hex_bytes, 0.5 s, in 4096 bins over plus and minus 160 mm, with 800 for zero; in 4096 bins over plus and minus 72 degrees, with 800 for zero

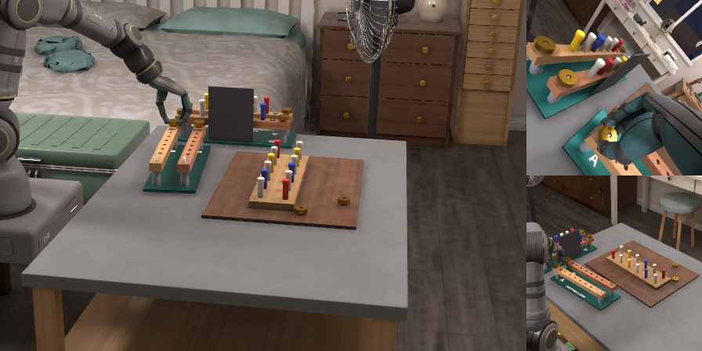R -199 583 1976, -1 100 1, 100 1 10, 18, tips 13 25 104, 18 55 105, 4 55 105. Base. Camera 662, 1 34 94, 100 -2 0

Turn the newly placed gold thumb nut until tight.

8018067FA802800E91F6C800800800800800800800800800800800800
